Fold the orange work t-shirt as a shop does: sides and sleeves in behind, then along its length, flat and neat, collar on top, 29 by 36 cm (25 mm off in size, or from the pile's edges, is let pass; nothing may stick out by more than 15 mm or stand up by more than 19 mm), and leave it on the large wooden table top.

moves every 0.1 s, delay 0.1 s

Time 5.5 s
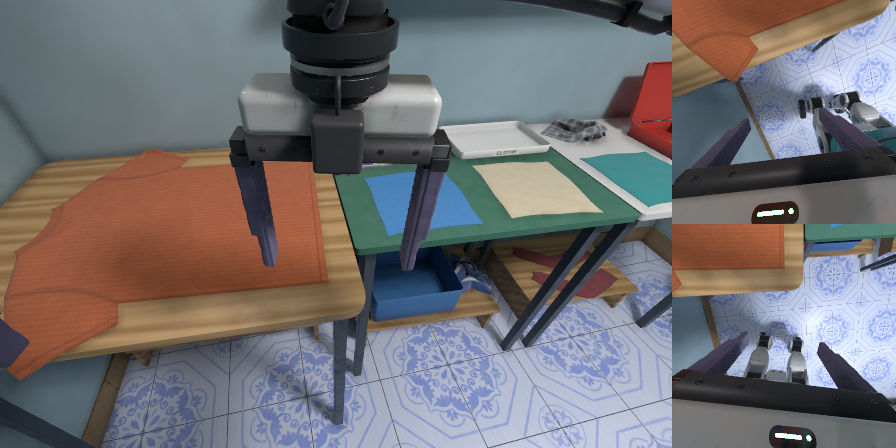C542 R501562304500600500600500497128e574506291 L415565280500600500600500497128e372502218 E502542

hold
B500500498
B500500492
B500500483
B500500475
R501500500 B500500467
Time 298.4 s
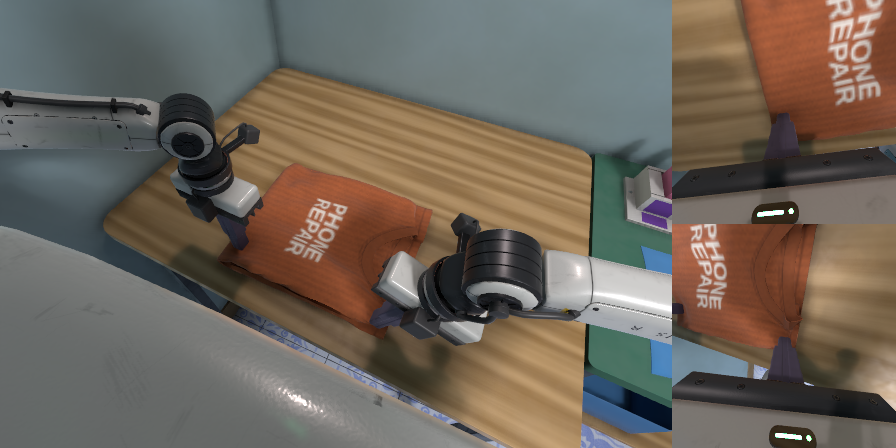C554 R517628293469594515584535458000e607556255 L455628329500600501589501455000e387540303 E524554

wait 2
R501502500
R503502499
R504502498
R504502498500500499500
R505502498
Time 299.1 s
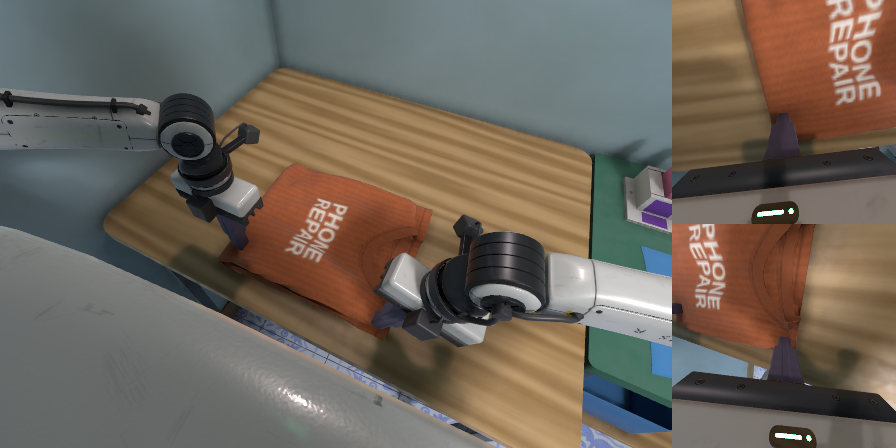C554 R518628293469594515584535458000e608556254 L455628329500600501589501455000e387540303 E524554

R505502498
R505502498
R505502498
R504502498
R503502498
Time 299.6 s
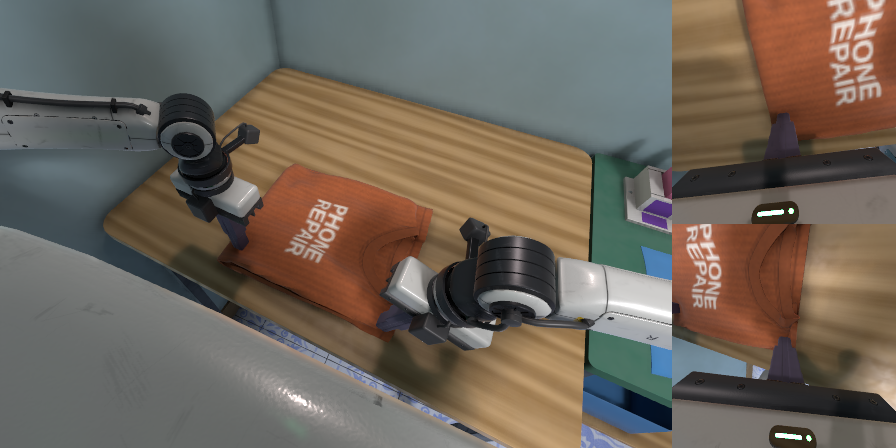C554 R520628292469594516584535458000e610555253 L455628329500600501589501455000e387540303 E524554

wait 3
R501504500
R501505500 L500503500
L500502500
hold
L498502501
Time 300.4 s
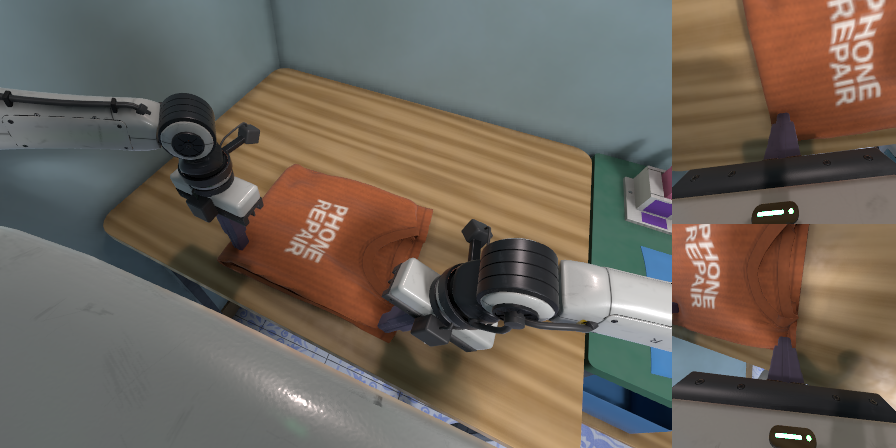C554 R520628292469594516584535458000e610556252 L455628329500600501589501455000e387540303 E524554

L497502501
L496502502
L494502503
L493502503
L492502503
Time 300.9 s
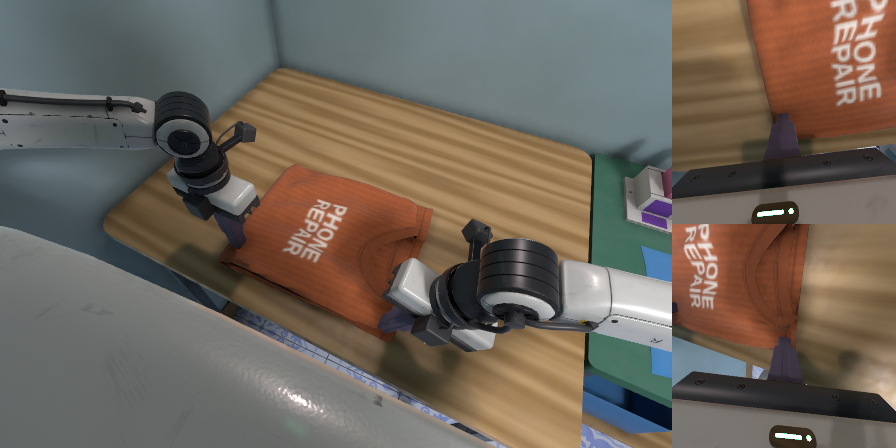C554 R520628292469594516584535458000e610555252 L453628329500600500589500455000e386540302 E524554

L492502504
L493501504
L494498503
L495494502
L497487501
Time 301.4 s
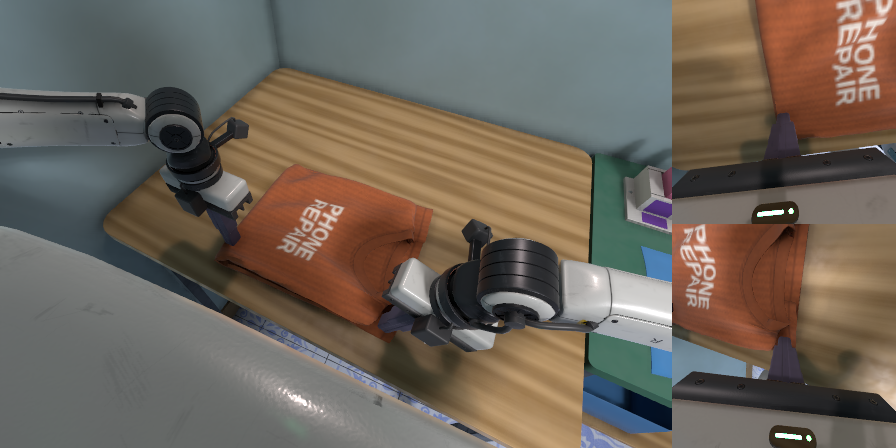C554 R520628291469594516584535458000e610555252 L451627331500600500589500455000e385539301 E524554

L500482500
L502480501
L502482502
L501490501
hold
